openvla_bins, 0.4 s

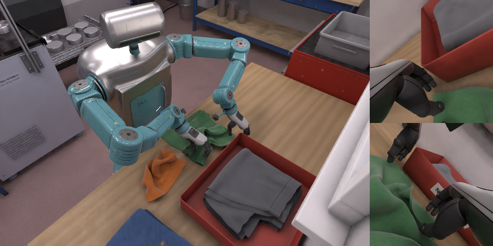R 70 124 1015, 15 73 67, 86 24 -45, 29, tips 15 24 124, 21 69 126, 4 69 125. L 239 58 1083, -7 66 74, -93 -31 19, 34, tips 15 -22 124, 21 -71 125, 4 -72 125. Base. Camera 867, 0 -68 -74

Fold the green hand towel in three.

129 135 135 128 128 128 77 128 128 128 128 128 128 128 128 128 129 134 135 128 128 128 90 128 128 128 128 128 128 128 128 128 128 128 128
